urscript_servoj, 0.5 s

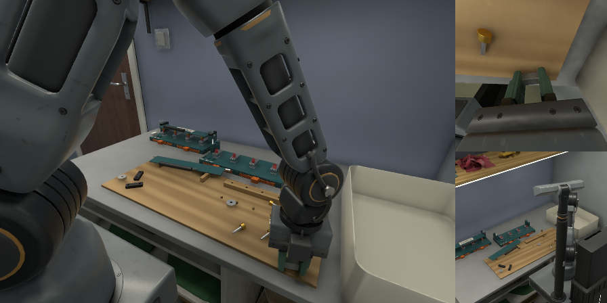R joints 48 26 124 0 31 -62, 309 -275 30, 0 0 -100, 24 -97 0, 27. Torso joints 438. Base. Camera 11 -287 377, 81 42 -41, 46 -89 1
servoj([0.8345, 0.4485, 2.1588, -0.0036, 0.5344, -1.0737])
rq_move(183)
set_torso([0.438])
set_base([0.000, 0.000, 0.0000])

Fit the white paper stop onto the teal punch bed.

servoj([0.7663, 0.3305, 2.1651, -0.0036, 0.6459, -1.0868])
rq_move(198)
set_base([0.000, 0.000, 0.0002])
